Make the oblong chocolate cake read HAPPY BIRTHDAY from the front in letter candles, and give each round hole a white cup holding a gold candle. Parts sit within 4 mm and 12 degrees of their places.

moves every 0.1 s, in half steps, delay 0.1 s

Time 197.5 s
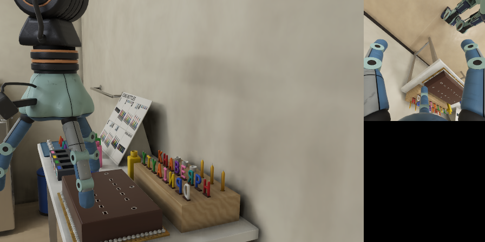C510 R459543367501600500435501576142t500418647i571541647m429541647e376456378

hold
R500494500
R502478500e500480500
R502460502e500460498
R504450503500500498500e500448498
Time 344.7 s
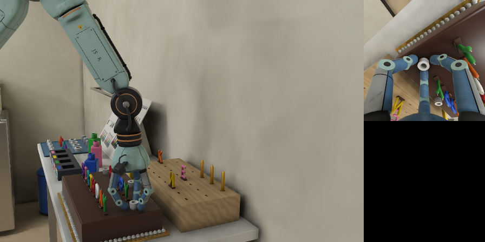C510 R472589455506600500420505560030t500475646i519511646m481511646e417457450

R500498500
R500486500
R500472500
R500452500
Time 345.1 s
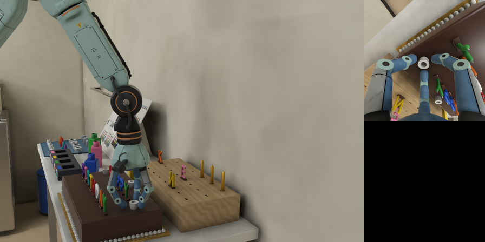C510 R472587455506600500420505560034t500474646i521512646m479512646e416456449

R504440503t500505500i496498500m504498500
R519442523
R537452543m504498500
R552464561t500501500i499499500
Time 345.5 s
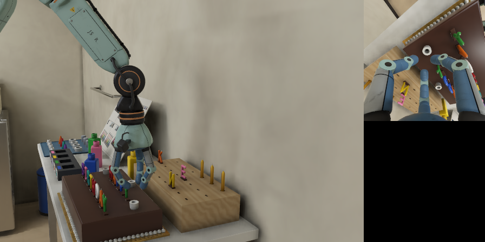C510 R475575458507600500420505560027t500479646i519511646m481511646e409452449

R561472571502500500500t500504499i495497498m506497498
R563480575t500501500i499499500m502499500
R565484575t500504499i495497498m505497498
R565486575t500501500i499500500m501500500
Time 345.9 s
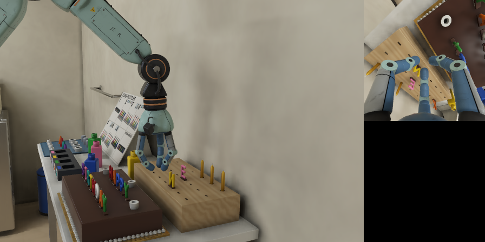C510 R488569474506600500420505560020t500481646i516509646m485509646e414455455

R564488577502500498500t500500501i501501501m498501501
R564492577504500499500
R564494577
R565496575
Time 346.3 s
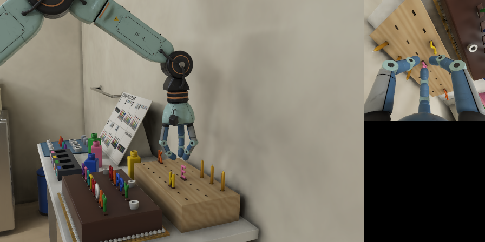C510 R502566491506600501420504560021t500481647i516509646m484509646e423465462

R561500571
R552506561502500498500
R542510550
R528514532
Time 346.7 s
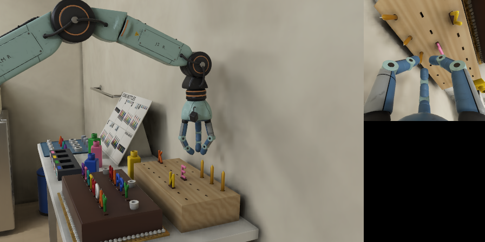C510 R514566505506600502420504560022t500481647i516510646m484509647e433479470

R516514518502500498500
R507510509
hold
hold
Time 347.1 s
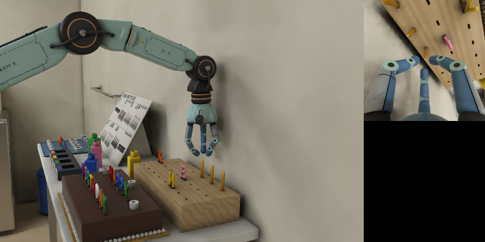C510 R517569509507600503420504560022t500481647i516510646m484509647e436486473

hold
R499520496
R499542496
R498554498
R500554500t500506500i496498500m504498500
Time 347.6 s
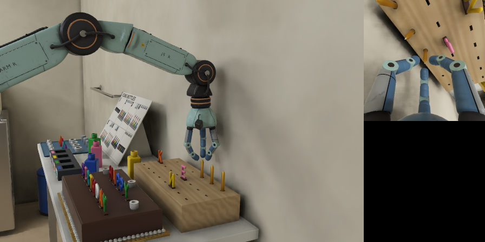C510 R517573508507600503420504560022t500481647i516510646m484509647e437487473

R500542500
R500524500t500506500i496498500m505497500
R500508500t500506500i496497500m505497500
Rt500506500i496497500m505497500
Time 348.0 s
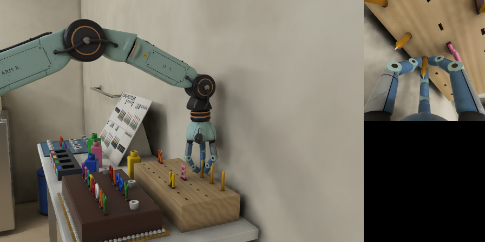C510 R517582508507600503420504560013t500487647i513508647m487508647e438491474

R500500500t500506500i496497500m505497500
Rt500502499i499499499m502499499
Rt500505497i494497497m506496496
Rt500508495i490494494m511494493
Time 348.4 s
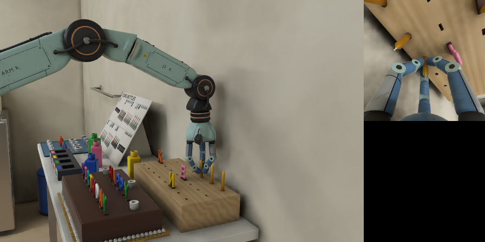C510 R517582508507600503420504560007t500491648i511506647m490506648e438491474

R500494500t500511494i487493492m513492492
R500488500
R500476500t500509495
R500466500m513494492
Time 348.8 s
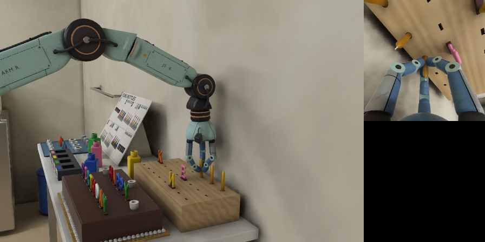C510 R517581508507600503420504560004t500492647i510506646m490505647e438490474

R500454500
R498446500
R481438504500500502500
R459442507
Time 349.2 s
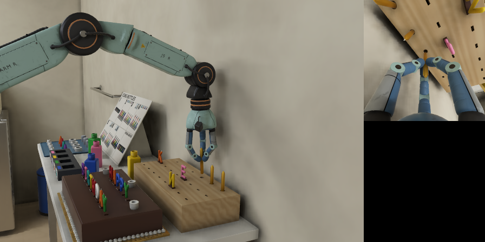C510 R517571508507600503420504560004t500492646i510506646m491505646e436486473

R434454511
R414470513
R405482516
R403492515499500504500
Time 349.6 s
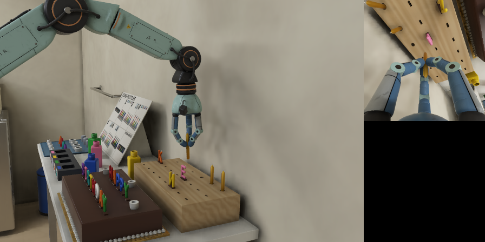C510 R503562511507600503420503560004t500492646i510506646m491505646e426472472

R403500515
R403504515
R403508515498498502500
R401512515
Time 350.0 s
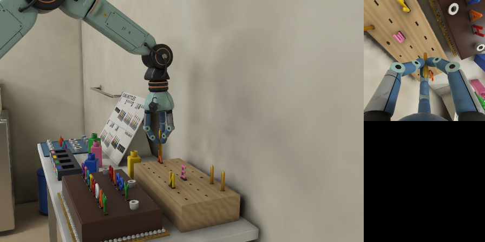C510 R482561514506600503420503560004t500492646i510506646m491505646e413460471

R403514515
R403516515499500504500
R407520514
R411524514
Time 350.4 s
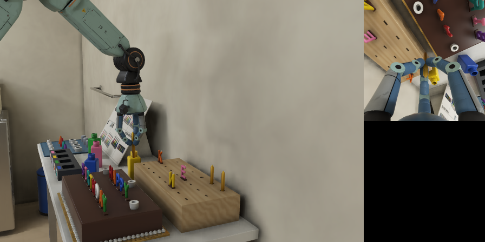C510 R461564518505600502420503560004t500492646i510506646m491505646e402453471

R426524512500500502500
R440522510
R459520507
R475518503500500502500
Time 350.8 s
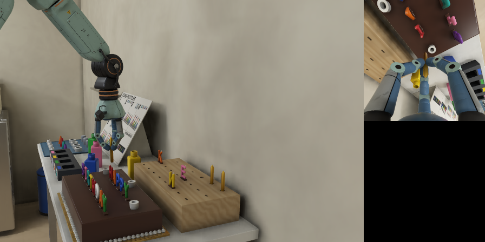C510 R444569520504600502420502560004t500492646i510506646m491505646e396450472

hold
R498502500
R500500500
hold
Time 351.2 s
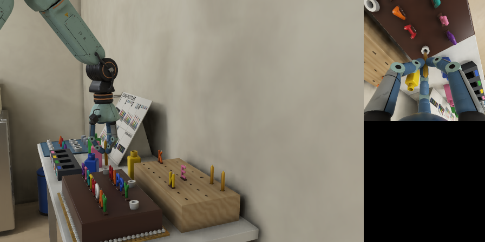C510 R441572521503600502420502560004t500492646i510506646m491505646e395450473

R500502500
R503508496502500502500i489493493m513495492
R503516492503500504500
R503516496
R499512504
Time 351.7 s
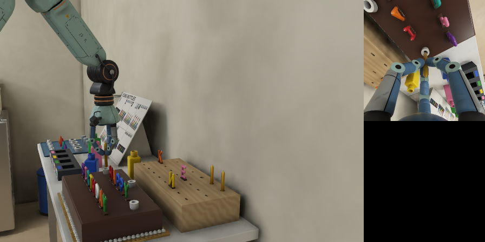C510 R441574520502600503420500560004t500492646i510506646m491505646e397451473

R499510504
R500510500
hold
hold
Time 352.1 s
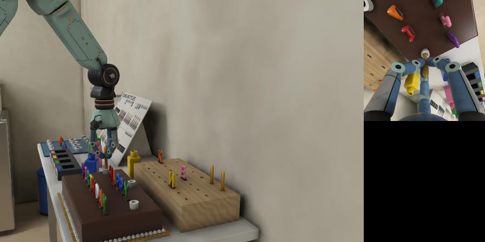C510 R441576520501600503420499560004t500492646i510506646m491506646e398452474

hold
R500506500
R500512500
R500510500
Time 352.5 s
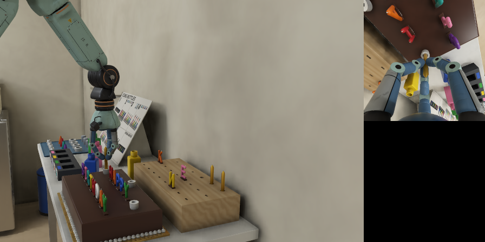C510 R441577520501600503420499560004t500492646i510506646m491506646e398452474

R500506500t500506497i491494495m510496495
R500504500t500502499i497498499m503499499
Rt500499500i501501500m499501500
Rt500497500i503502500m497502500
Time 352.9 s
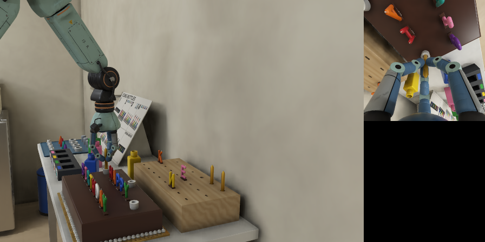C510 R441578520502600503420499560005t500492646i510506646m490506646e399453475

Rt500495500i504503500m496502500
Rt500489500i507504500m493504500
Rt500491500i505503500m495503500
Rt500494500i502501500m497501500
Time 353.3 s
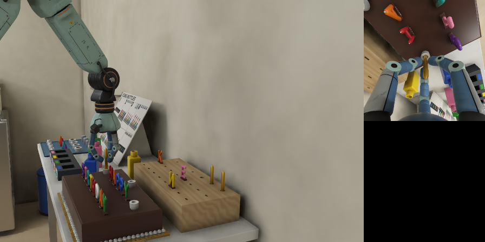C510 R441579520501600503420499560018t500484646i515509646m485509646e399453475

R500498500t500499500
R500486500
R500470500
R500448500
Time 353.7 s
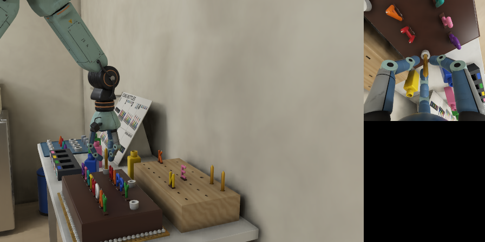C510 R441576520501600503420499560022t500481646i516510646m483509646e398453474

R504432499
R527430494
R552442485
R580462476
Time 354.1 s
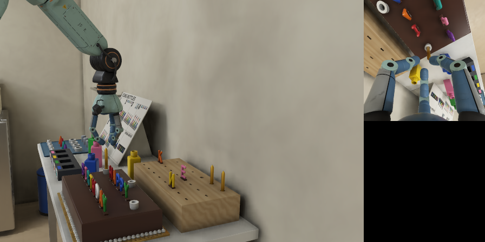C510 R445563519502600504420499560022t500481646i516510646m483509646e394448469

R595480472
R601492469500500498500
R603498469
R603502469499500496500
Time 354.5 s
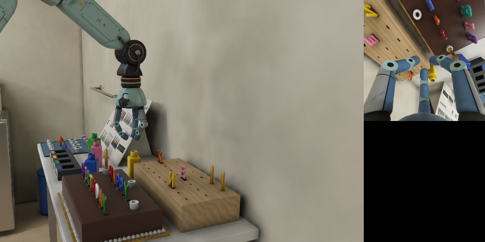C510 R466558513502600504420499560022t500481646i516510646m483509646e401451468

R603506469
R601510471
R601512471501500496500
R601514469
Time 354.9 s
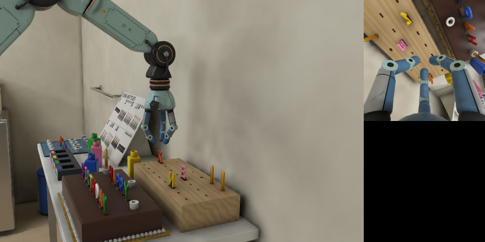C510 R488560506503600503420500560022t500481646i516510646m483509646e414460468

R601516469
R599520471501502496500
R596522473
R582522477501500496500
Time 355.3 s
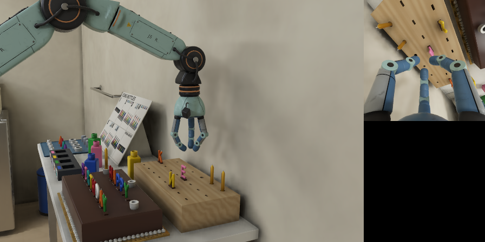C510 R510563499504600503420501560022t500481646i516510646m483509646e428473467

R567522479
R546520486501500496500
R527518492
R512510498
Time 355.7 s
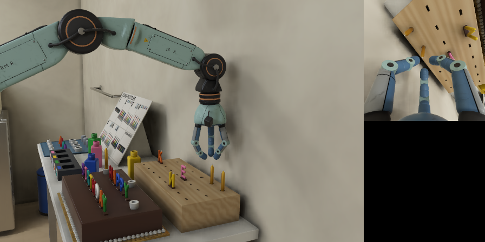C510 R523568495506600503420502560022t500481646i516510646m483509646e438486466

hold
hold
hold
R498522500
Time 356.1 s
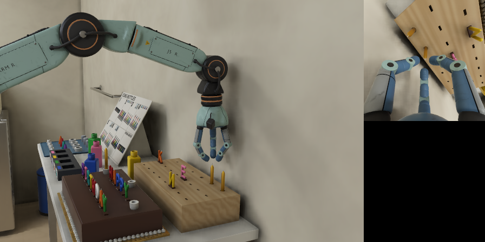C510 R524569495506600503420503560022t500481646i516510646m483509646e439488466

R498544500
R498556500
R500556500t500504500i497498500m504498500
R500544500
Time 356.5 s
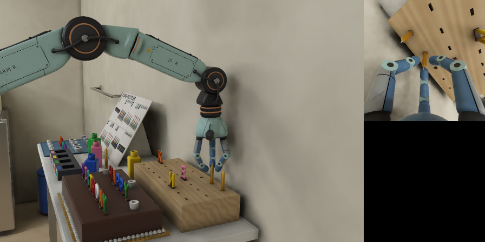C510 R524578495506600503420503560022t500481646i516510646m484509646e440490467

R500524500t500504500i497498500
R500510500t500504500i497498500m504498500
Rt500504500i497498500m504498500
Rt500504500i497498500
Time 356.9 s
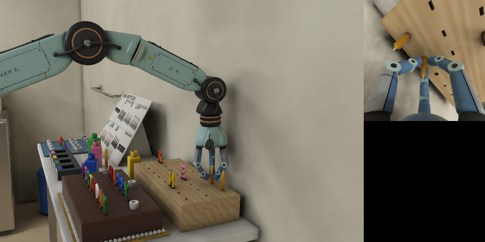C510 R524583495506600503420503560012t500487646i513508646m488507646e442493467

Rt500504500i496498500m504498500
Rt500505500i496498500m504498500
R500498500t500502499i498498499m503498499
R500494500t500505497i493496496m507496496
